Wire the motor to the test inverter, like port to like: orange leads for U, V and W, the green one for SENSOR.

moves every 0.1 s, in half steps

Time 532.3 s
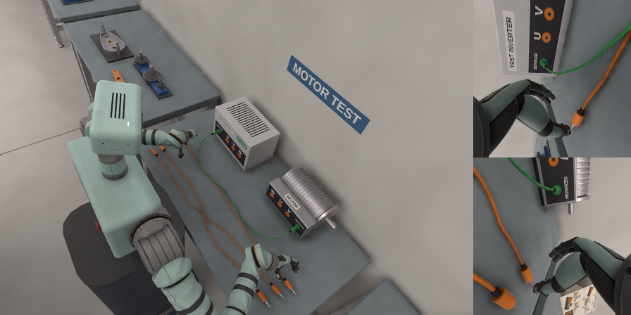C551 R585784339540581457582490557055t512505605i517573606m503572605e516738279 L475784502473581552418509443055t513494604i518427606m503427605e394751471

hold
L498498500
hold
R498498500i500499500m500497500 L498498500500500498500t500497500i500502500m500503500
R500504496502502502500t500502500i500497500m500495500 L496504504498502498500t500495500i500504500m500505500
R503512492504502504500m500495500 L491514505496504498500t500495500i500504500m500505500
R507524489508500505500i500496500m500495500 L487526509493506493500t500495500i500504500m500505500
R510534485509500507500t500502500i500497500m500495500 L482534514491508491500t500496500i500505500m500505500
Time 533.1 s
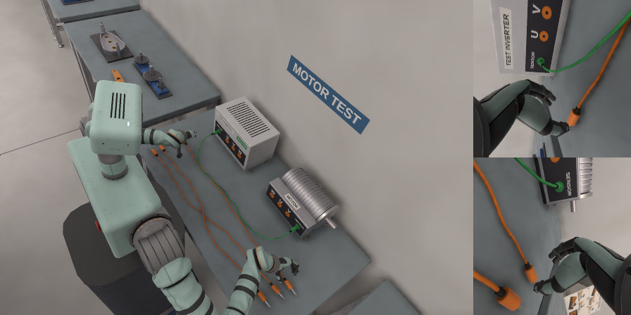C551 R586788338538583459582490556049t512507605i517570606m504567605e516737278 L474788504476583550417509445045t513489605i518431606m503433605e391749472

R510534487509502507500i500496500m500495500 L484536514493506493500t500496500i500505500m500505500
R507530489508502505500t500502500i500495500m500495500 L489532511494504495500t500496500i500505500m500505500
R505524491t500503500i500495500m500495500 L491526507494504497500t500496500i500506500m500505500
R503518494i500494500m500495500 L495518506t500496500i500506500m500505500
R500512496t500503500i500494500m500495500 L496510504t500496500i500506500m500505500
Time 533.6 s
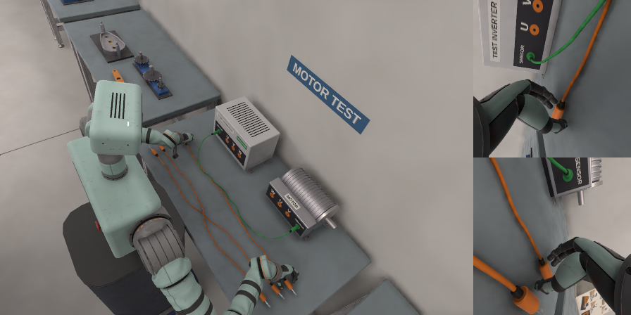C551 R588796335534586463583491554038t513510605i517562606m504559605e515738279 L472796506481586547415510448031t513484605i518440606m503440605e387746473

R498506498t500504500i500493500m500495500 L498506502t500496500i500506500m500505500
Rt501505500i500493500m500495500 Lt501496500i500506500m500505500
Rt502506500i500493500m500495500 Lt501496500i500506500m500505500
Rt502506500i500493500m500495500 Lt502495500i500507500m500505500
Rt502507500i500493500m500495500 Lt502495500i500507499m500505500
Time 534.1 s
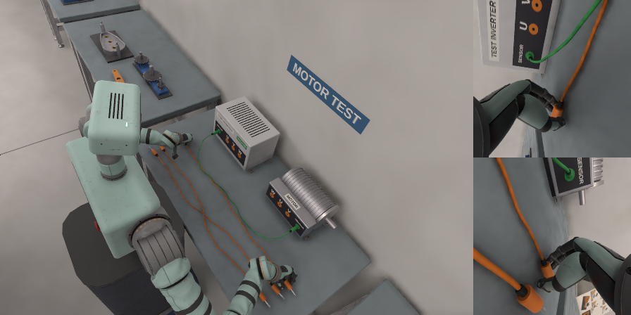C551 R587797335534586463583491554027t510514605i517553606m504552605e515739279 L472797507482586547415510448020t511479604i518447606m503447605e387746473

Rt502508500i500492500m500494500 Lt501495500i500508499m500506500
R500502498t502507500i501492499m500494500 Lt501500500i500508499m500504500
Rt501507500i501492499m500494500 Lt501496499i500504499m500502499
Rt501505499i500493498m500498499 Lt501490497i500507497m500503498
R498504498500500502500t501512497i499489496m500497497 Lt502483495i500511495m501504497
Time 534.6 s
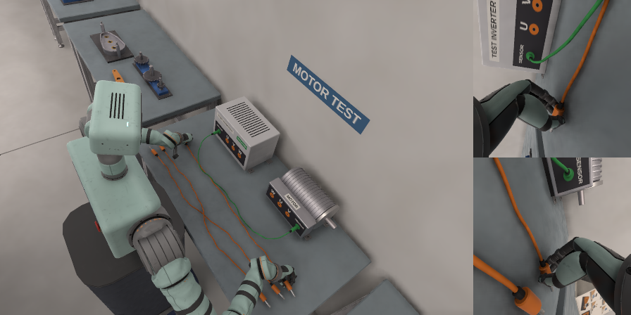C551 R588797335534586463583490555014t512521605i518548607m503546607e515739279 L472797507482586547415510449014t512478605i517450606m503451606e387746473

Rt502518494i499486494m500495496 L496502500t502482495i500512495m501505497
R496496500500496502500 L498496496500504500500i499513495m501506497
R491488505498492502500t501519494i499484494m501493497 L501488492500508502500
R490474513496486500500i498486495 L507472489502514504500
R487460523496480500500t501514496i497490496m500495498 L512460483502520504500t501488497i500509497m500504499e497474524
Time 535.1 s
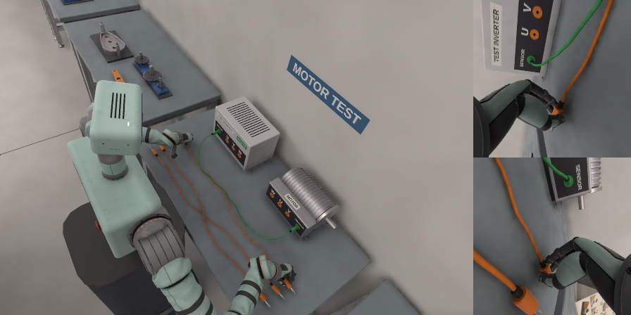C551 R587794337536586464580491560011t511521605i521545606m504546605e516736277 L473794505484586549412509454012t512476604i517451606m504451605e386745475

R482454534496472502500 L519456478502526504500e501468530
R477452544494468501500t503515496i498490496m500494498 L527454473501530506500t501487496
R474456553494466501500t504518496i499489496 L532456467501532508500t502485495i499510496m500505497
R473458561494464503500t504519494i499488495m501494497e533470508 L536458466501534508500t502484495i499511496m500506497
R471460565492464503500t503520494i498487495e537472514 L538460466499536508500t502485496i499510497
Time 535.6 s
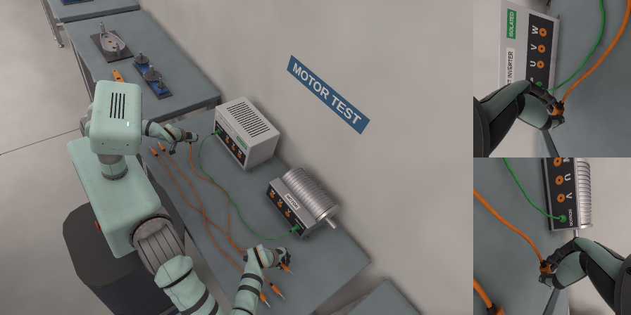C551 R581783350545585471558496581012t512521605i519545606m504546606e522728276 L481783498493584554402504481012t512476604i518451606m504451605e389737483

R471462565492464503500m500493497 L540462464499536508500t502484495i499511496
R470462567492464503500 L540462464501534508500t502483495
R470464567494464503500 L540464464501534508500
R468470569494464503500 L540470462499536506500
R466478573494462501500 L543480458499536506500
